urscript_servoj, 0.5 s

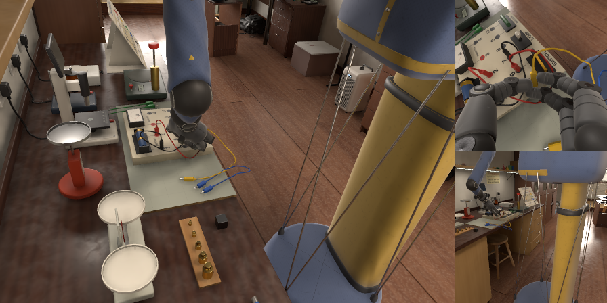R joints 87 -5 -142 90 -78 9 37, 598 -129 834, -13 -64 -75, -85 47 -25, 0, tips 0 -9 158, 15 18 160, -15 1 159. Torso joints 892. Base. Camera 733 730 1431, -24 -77 -59, -97 23 9
servoj([1.5262, -0.0847, -2.4758, 1.5708, -1.3635, 0.1523, 0.6428])
rq_move(255)
set_thumb([0.000, -0.009, 0.158])
set_index([0.015, 0.018, 0.160])
set_middle([-0.015, 0.001, 0.159])
set_torso([0.892])
set_base([0.000, 0.000, 0.0000])

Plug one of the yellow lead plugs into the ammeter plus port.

servoj([1.6194, 0.0341, -2.3593, 1.8046, -1.2489, -0.1843, 1.2615])
set_thumb([0.000, 0.001, 0.152])
set_index([0.015, 0.006, 0.154])
set_middle([-0.015, -0.004, 0.156])
set_base([0.000, 0.000, -0.0002])
